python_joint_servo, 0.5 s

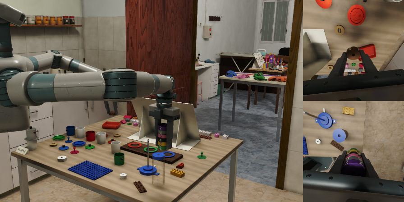R joints 100 48 -106 95 -84 81 -160, 638 -320 225, 0 0 -100, 43 -90 0, 47. L joints 99 60 -117 91 74 -66 -97, 668 532 150, 23 24 -94, -72 69 0, 46. Torso joints 753. Base. Camera 81 -1469 710, 39 89 -23, 92 -40 1
right.servo_j([1.749, 0.836, -1.848, 1.659, -1.468, 1.416, -2.785])
right.gripper.move(0.047)
left.servo_j([1.721, 1.041, -2.049, 1.580, 1.283, -1.160, -1.688])
left.gripper.move(0.046)
torso.move(0.753)
base.move(0.000, 0.000, 0.000)

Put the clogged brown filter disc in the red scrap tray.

right.servo_j([1.749, 0.836, -1.846, 1.659, -1.468, 1.417, -2.786])
right.gripper.move(0.037)
left.servo_j([1.554, 0.989, -2.032, 1.129, 1.418, -0.984, -1.928])
left.gripper.move(0.036)
